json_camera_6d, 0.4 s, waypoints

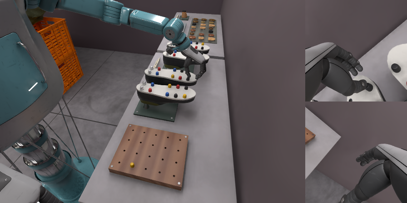R -198 191 307, 2 73 68, 94 22 -26, 96, tips 15 -12 123, 21 106 124, 4 106 125. L 186 -120 790, 2 74 67, -98 -13 18, 20, tips 16 -30 124, 24 -65 125, 6 -66 126. Base. Camera 586, -1 -73 -68
{"right": {"position": [-0.198, 0.191, 0.307], "rotation": [0.343, -0.645, 0.683, 0.939, 0.222, -0.262], "gripper": 0.096, "thumb": [0.015, -0.012, 0.123], "index": [0.021, 0.106, 0.124], "middle": [0.004, 0.106, 0.125]}, "left": {"position": [0.186, -0.120, 0.790], "rotation": [-0.220, 0.658, -0.720, -0.975, -0.133, 0.176], "gripper": 0.020, "thumb": [0.016, -0.030, 0.124], "index": [0.024, -0.065, 0.125], "middle": [0.006, -0.066, 0.126]}, "base": [0.000, 0.000, 0.000]}

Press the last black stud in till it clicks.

{"right": {"position": [-0.194, 0.190, 0.308], "rotation": [0.342, -0.644, 0.684, 0.939, 0.223, -0.260], "gripper": 0.096, "thumb": [0.015, -0.012, 0.123], "index": [0.021, 0.106, 0.124], "middle": [0.004, 0.106, 0.125]}, "left": {"position": [0.184, -0.117, 0.794], "rotation": [-0.221, 0.666, -0.712, -0.975, -0.140, 0.171], "gripper": 0.025, "thumb": [0.014, -0.025, 0.125], "index": [0.024, -0.065, 0.125], "middle": [0.006, -0.067, 0.126]}, "base": [0.000, 0.000, 0.000]}
